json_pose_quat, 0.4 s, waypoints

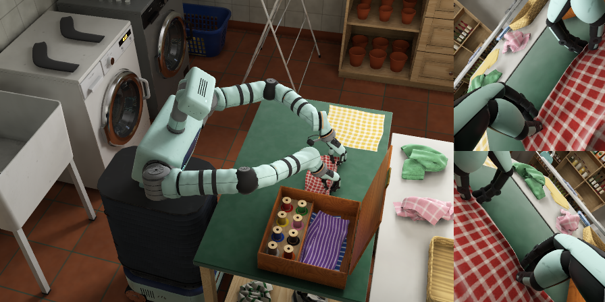R 690 93 14, -2 1 -100, 98 20 -2, 5, tips 13 29 104, 18 48 105, 4 45 106. L 690 239 16, -2 0 -100, -98 20 2, 6, tips 13 -29 104, 18 -49 105, 4 -46 105. Base. Camera 797 -1301 1550, -25 67 -69, 95 31 -5
{"right": {"position": [0.690, 0.093, 0.014], "rotation": [0.011, -0.632, -0.775, 0.004], "gripper": 0.005, "thumb": [0.013, 0.029, 0.104], "index": [0.018, 0.048, 0.105], "middle": [0.004, 0.045, 0.106]}, "left": {"position": [0.690, 0.239, 0.016], "rotation": [0.005, 0.631, -0.776, -0.007], "gripper": 0.006, "thumb": [0.013, -0.029, 0.104], "index": [0.018, -0.049, 0.105], "middle": [0.004, -0.046, 0.105]}, "base": [0.000, 0.000, 0.000]}

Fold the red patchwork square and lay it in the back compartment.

{"right": {"gripper": 0.000, "thumb": [0.012, 0.036, 0.105], "index": [0.018, 0.039, 0.105], "middle": [0.004, 0.038, 0.106]}, "left": {"rotation": [0.006, 0.633, -0.774, -0.008], "gripper": 0.000, "thumb": [0.013, -0.035, 0.104], "index": [0.018, -0.041, 0.105], "middle": [0.004, -0.038, 0.105]}, "base": [0.000, 0.001, 0.000]}
